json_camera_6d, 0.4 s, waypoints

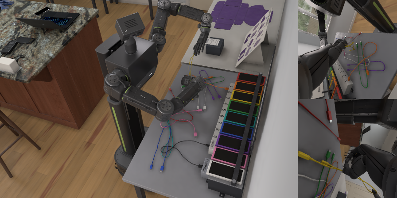R 254 -103 1861, 35 -6 94, -93 -19 33, 0, tips 14 32 91, 17 44 94, 6 36 59, -8 35 51, -18 34 46. L 362 -322 1910, 35 80 48, 69 -57 45, 25, tips 46 -87 63, 22 -121 82, 4 -129 86, -15 -121 82, -34 -103 72. Base. Camera 1370, -11 -69 -71
{"right": {"position": [0.254, -0.103, 1.861], "rotation": [-0.156, 0.981, 0.116, -0.926, -0.186, 0.330], "gripper": 0.000, "thumb": [0.014, 0.032, 0.091], "index": [0.017, 0.044, 0.094], "middle": [0.006, 0.036, 0.059], "ring": [-0.008, 0.035, 0.051], "little": [-0.018, 0.034, 0.046]}, "left": {"position": [0.362, -0.322, 1.910], "rotation": [-0.636, -0.172, 0.752, 0.686, -0.573, 0.449], "gripper": 0.025, "thumb": [0.046, -0.087, 0.063], "index": [0.022, -0.121, 0.082], "middle": [0.004, -0.129, 0.086], "ring": [-0.015, -0.121, 0.082], "little": [-0.034, -0.103, 0.072]}, "base": [0.000, 0.000, 0.000]}

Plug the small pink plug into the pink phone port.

{"right": {"position": [0.254, -0.103, 1.861], "rotation": [-0.156, 0.981, 0.115, -0.925, -0.186, 0.330], "gripper": 0.080, "thumb": [0.013, -0.008, 0.104], "index": [0.018, 0.088, 0.105], "middle": [0.003, 0.083, 0.105], "ring": [-0.011, 0.089, 0.103], "little": [-0.024, 0.085, 0.088]}, "left": {"position": [0.362, -0.322, 1.910], "rotation": [-0.636, -0.172, 0.752, 0.686, -0.574, 0.448], "gripper": 0.025, "thumb": [0.046, -0.087, 0.063], "index": [0.022, -0.121, 0.081], "middle": [0.004, -0.129, 0.085], "ring": [-0.015, -0.121, 0.082], "little": [-0.034, -0.103, 0.072]}, "base": [0.000, 0.000, 0.000]}
